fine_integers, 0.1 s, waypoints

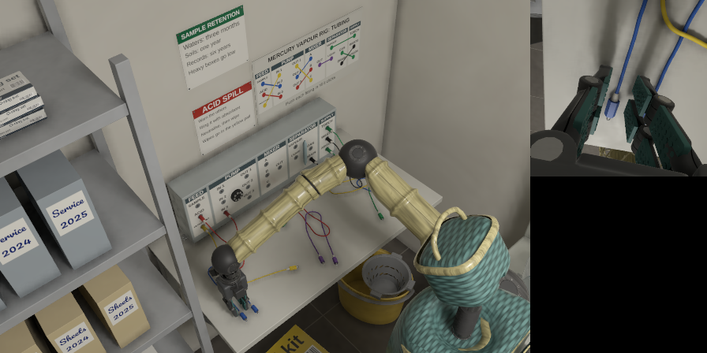R 656 206 34, -5 0 -100, -13 -99 0, 26. Base. Camera -166 687 1539, 56 -44 -71, -67 -74 -7
65568,20575,3442,-31341,1973,809,2641,0,0,0

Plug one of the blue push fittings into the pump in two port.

65613,20591,2010,-31331,1981,800,2642,1,2,-4
